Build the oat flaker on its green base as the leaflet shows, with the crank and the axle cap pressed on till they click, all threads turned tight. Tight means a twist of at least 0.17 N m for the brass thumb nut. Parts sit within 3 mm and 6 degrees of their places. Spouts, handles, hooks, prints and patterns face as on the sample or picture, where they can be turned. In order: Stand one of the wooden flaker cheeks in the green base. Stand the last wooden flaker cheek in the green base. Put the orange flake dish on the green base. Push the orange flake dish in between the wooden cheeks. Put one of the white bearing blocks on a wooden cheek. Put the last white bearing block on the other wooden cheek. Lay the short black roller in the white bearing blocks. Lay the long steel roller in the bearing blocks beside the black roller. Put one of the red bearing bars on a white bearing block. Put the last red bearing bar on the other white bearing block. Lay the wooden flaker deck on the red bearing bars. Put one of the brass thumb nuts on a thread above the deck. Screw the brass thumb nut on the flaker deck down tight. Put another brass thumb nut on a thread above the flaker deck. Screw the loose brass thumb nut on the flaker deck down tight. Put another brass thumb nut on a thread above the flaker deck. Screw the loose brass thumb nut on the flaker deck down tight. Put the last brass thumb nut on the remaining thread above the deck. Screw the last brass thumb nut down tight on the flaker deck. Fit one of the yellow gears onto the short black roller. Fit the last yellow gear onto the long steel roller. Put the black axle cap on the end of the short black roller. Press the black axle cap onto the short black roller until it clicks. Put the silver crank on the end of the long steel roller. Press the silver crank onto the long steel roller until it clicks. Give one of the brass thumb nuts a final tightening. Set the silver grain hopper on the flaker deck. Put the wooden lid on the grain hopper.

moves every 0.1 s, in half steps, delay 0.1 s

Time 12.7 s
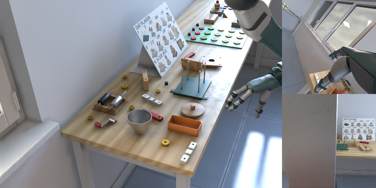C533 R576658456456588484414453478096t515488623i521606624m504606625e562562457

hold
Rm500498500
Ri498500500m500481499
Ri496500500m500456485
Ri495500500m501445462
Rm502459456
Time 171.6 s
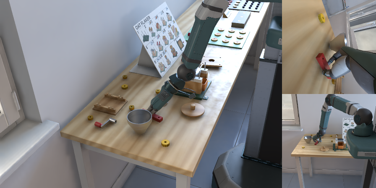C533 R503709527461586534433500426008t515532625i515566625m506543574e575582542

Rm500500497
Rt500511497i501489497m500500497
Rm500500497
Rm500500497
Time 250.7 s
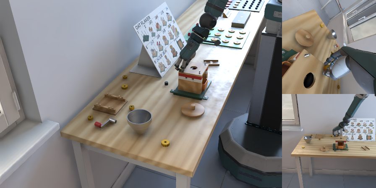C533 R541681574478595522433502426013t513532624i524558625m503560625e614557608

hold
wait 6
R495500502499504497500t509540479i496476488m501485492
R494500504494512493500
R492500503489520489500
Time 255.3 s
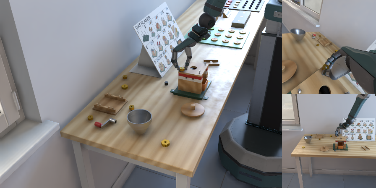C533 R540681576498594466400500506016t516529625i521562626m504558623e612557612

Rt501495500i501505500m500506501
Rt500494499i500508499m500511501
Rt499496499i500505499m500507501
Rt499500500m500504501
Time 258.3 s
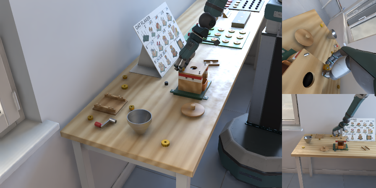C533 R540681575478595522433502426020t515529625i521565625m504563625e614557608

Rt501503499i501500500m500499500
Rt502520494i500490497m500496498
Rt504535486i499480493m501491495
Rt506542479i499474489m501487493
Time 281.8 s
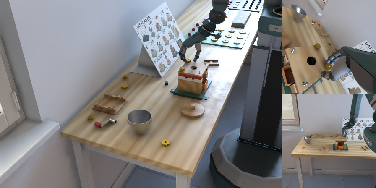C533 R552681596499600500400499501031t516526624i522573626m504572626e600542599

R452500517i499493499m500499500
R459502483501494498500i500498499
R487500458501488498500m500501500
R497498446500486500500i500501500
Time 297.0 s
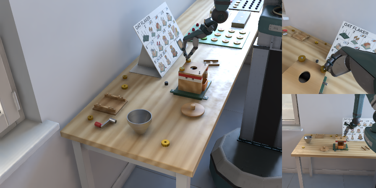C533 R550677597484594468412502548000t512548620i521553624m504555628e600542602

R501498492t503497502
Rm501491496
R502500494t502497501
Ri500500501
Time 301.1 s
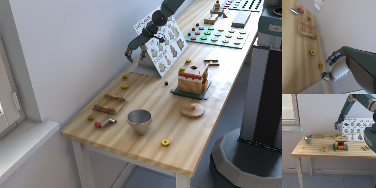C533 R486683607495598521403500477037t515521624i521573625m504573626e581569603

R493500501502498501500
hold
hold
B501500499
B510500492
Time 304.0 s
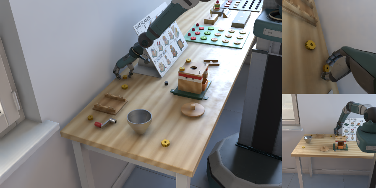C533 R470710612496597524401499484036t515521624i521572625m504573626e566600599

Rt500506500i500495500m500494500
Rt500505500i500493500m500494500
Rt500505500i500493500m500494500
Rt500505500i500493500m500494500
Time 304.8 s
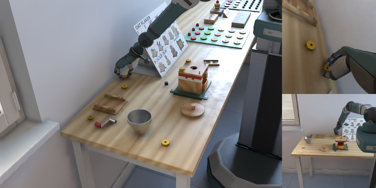C533 R470709612495597524401499484019t515528624i521563626m504562625e566600598

Rt501515496i500491497
Ri500490497m501495498
hold
hold
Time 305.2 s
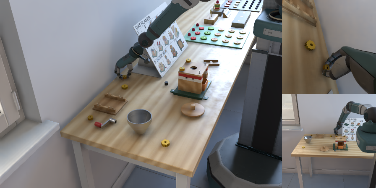C533 R470709612495597524401499484017t515531624i521563626m504561625e566600598

R507478494501498498500
R515454485
R537444459500494500500
R561452432500490500500t501510497i499493498m500497498
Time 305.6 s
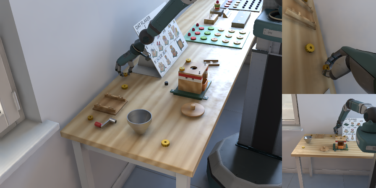C533 R472703610496597524402500482017t515530624i522563626m504561625e566594598

R573458420500488500500
R576460417500488500500t501512497i499492498m500496499
R576460417500486500500t502514496i499491497
R576460417501486498500m500495499
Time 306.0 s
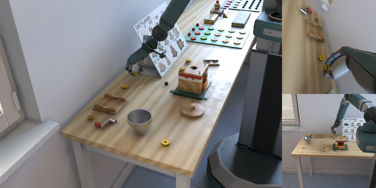C533 R488694593492597523404499474017t515530624i522563626m504561625e570574591

R577462415499486497500i499490497
R575462415499484497500
R575462415500482500500
R575462415500482500500
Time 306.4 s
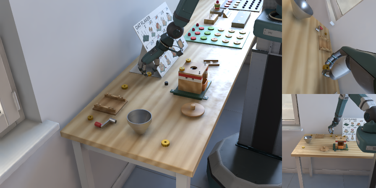C533 R504686575490597522407499462016t516531624i521563626m504561626e577560582

R573462414499482497500
R572462411499480497500
R575462415500480500500
R579462416500478500500
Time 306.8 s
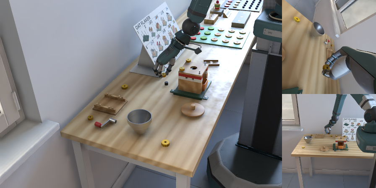C533 R519678557487597521414499450016t516531624i521563626m504561626e587548574

R581464421500480500500
R578468429499480497500
R565476445499484497500
R547484461498488499500
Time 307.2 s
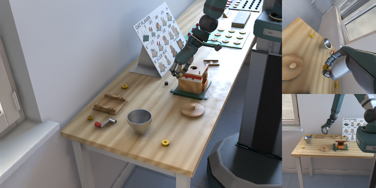C533 R536670542484597519422499437016t516531624i521563626m504561626e598539567

R525492478
R508496491t500510497i499493498m501497498
hold
hold
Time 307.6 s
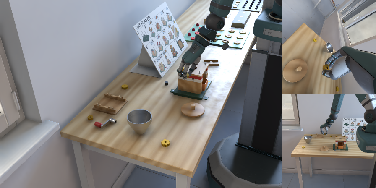C533 R540669539483597518424499435017t516530624i521563626m504561625e602537565

Rm500497499 B499500500
B491500501
B477500503
B461500502
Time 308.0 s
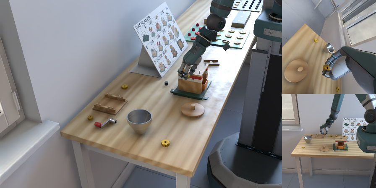C533 R542669538484597518425499434017t515530624i521563626m504561625e603537566

B451501499
B447501500
B449501502
B456501503
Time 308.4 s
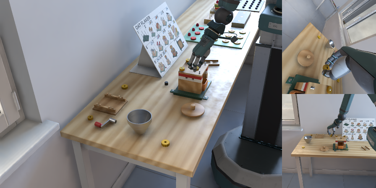C533 R554669555483597517426499432017t515530624i521563626m504561625e613537582

B469501502
B485501500
hold
hold
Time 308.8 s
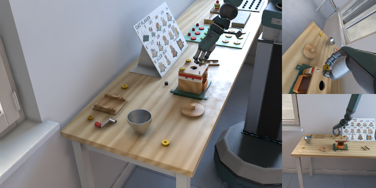C533 R560669565483597517426499432017t515530624i521563626m504561625e620537593

hold
hold
hold
hold
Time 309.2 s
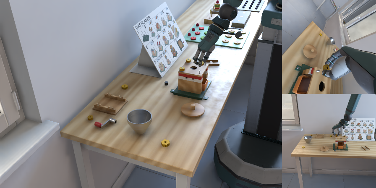C533 R560669564483597517427499432017t515530624i521563626m504561625e620537593

hold
hold
R498516506498504499500 B500500500
R496534509499506497500
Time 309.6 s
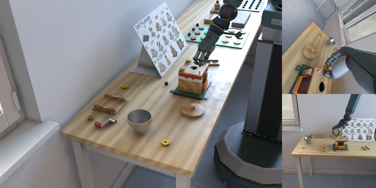C533 R560670564483597516426499433017t515530624i521563626m504561625e619538593

R496538509499506497500
R498530506498504499500
R499522502
R499516502
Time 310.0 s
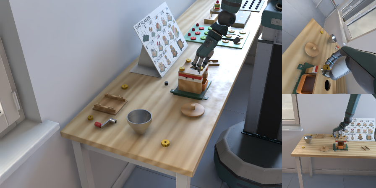C533 R560676566485598516424499435017t515530624i521563626m504561625e615541591

R499516502
R500520500t502513497i500492498
R500516500t502513497i500491498m501496499
Rt501512497
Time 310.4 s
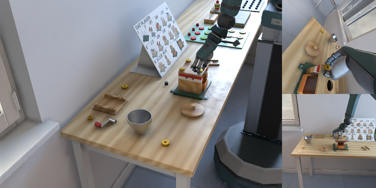C533 R559680566485598516424499435016t515531624i521563626m504561625e613544591

Rt501509498i499493498m500496499
Rm500496498
Rt502511497i499491497m500495498
R502490501t502510497i500493497m501496498
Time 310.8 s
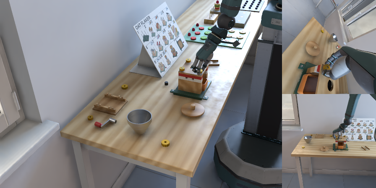C533 R559680566485598516424499435017t515530624i521563626m504561626e612544590

R502480501
R500476500i499493498
R500478500
R500486500
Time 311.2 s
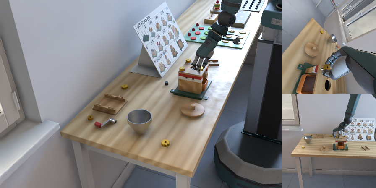C533 R559676566485598516424499435017t516531624i521563626m504561625e615542591

hold
hold
hold
R497504501492512492500
R494508504488524488500
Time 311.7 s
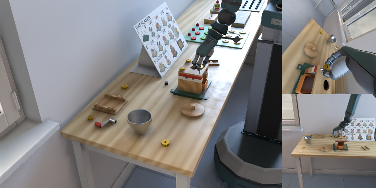C533 R559675566485598516424499435017t516530624i521563626m504561625e616541592

R496512505489520491500
R499514502495510496500
R500514500t500510498m500497499
R500514500
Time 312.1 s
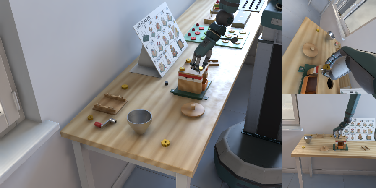C533 R559677566493599511416500445017t516531624i521563626m504561625e614542592

R500514500500500500500
R500512500
hold
hold
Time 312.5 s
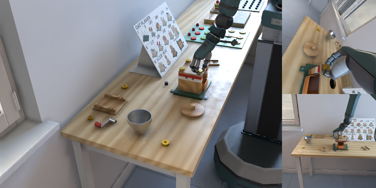C533 R559680566493599511416500446017t516531625i521564626m504561626e612544591

hold
Rt500507498i500494498m500497499
Rt500502500i500498500m500499500
Rt500499500i500501500m500501500
Rt500497500i500503500m500503500
Rt500495500i500505500m500505500
Rt500494499i500505499m500508499
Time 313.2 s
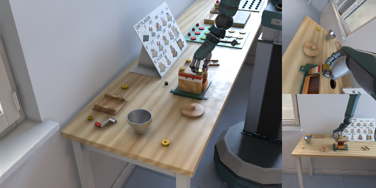C533 R559680566493599511416500445021t516528625i521566626m504564626e612544591

Rt499497499i500503499m500505499
Rt499499500i500500499
Ri500499500
Rm500499500
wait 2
R504500491493508497500
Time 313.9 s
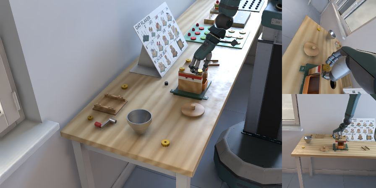C533 R559680566493599511416500445029t515524625i521569625m504569625e612544591

R505500483486518492500
R506502481486520492500
R509502484488516493500
R523500486493506497500
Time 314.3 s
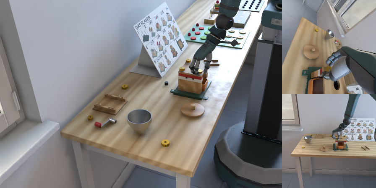C533 R560680563498600503411500454029t515525625i521569625m504569625e612545590

R534500492
R510500517500504500500
R480500542500512500500
R476500562501516498500
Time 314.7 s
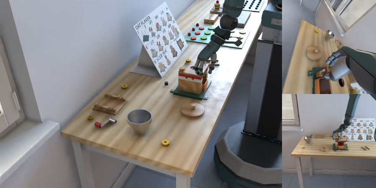C533 R564680562500600500410500457030t515525625i521569625m504571626e613544590

R483500567501516498500
R466500534m500496499
R448502495i499492499m500499500
R468502469502494501500i499498500
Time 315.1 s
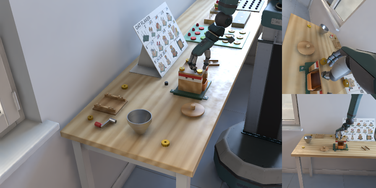C533 R558680572500600500406500466030t515524625i521571626m504569625e611544595

R505500457500490500500
R519498449500488500500i500501500
R515498448499488502500t506502500
R534500466499490502500t508507499
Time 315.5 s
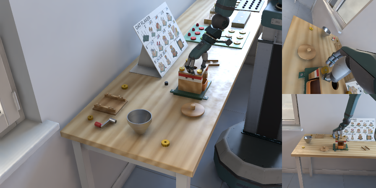C533 R557680564501600500408501460035t509519625i521568625m504568625e611546591

R557500498t505508499
R535498530500504500500t501502500
R492498549500512500500t499500500
R477502560501516498500t498499500
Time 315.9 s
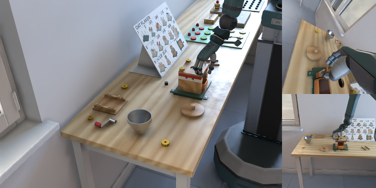C533 R564680562499600500410499457029t517526624i521569625m504571626e613544590

R482502564501516498500
R466500535m500495499
R447500497i499493499m500499500
R468502467500496500500
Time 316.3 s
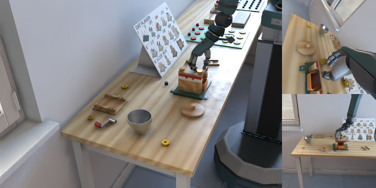C533 R558680572500600500406500466030t515525624i521571626m504568625e611544595

R505502457500490500500i500499500m500501500
R518498451500488500500
R516498446499488502500t506502500i500501500
R534500465499490502500t508507500
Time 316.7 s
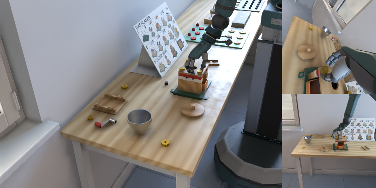C533 R556680564501600500408501461034t509519624i521568625m504569625e610546591

R557500498500494500500t505508499
R534498532500504500500t501502500
R492498549500512500500t499500500
R477502560501516498500
